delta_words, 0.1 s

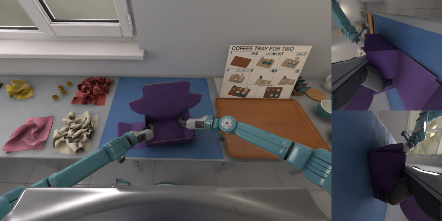R 113 612 353, -21 67 71, -97 -8 -22, 26, tips 15 31 124, 21 75 125, 4 69 125. L -100 618 305, -9 63 77, -99 0 -12, 0, tips 13 -40 123, 21 -52 125, 2 -52 125. Base. Head 0 56. Camera 1427, 0 83 56, 100 0 0

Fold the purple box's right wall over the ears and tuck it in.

R down 2 near 2 cw 1 close 9t501510497i500492499m501495499 L left 3 down 7 tipleft 1t506470485i497520489m503511494 B500500500
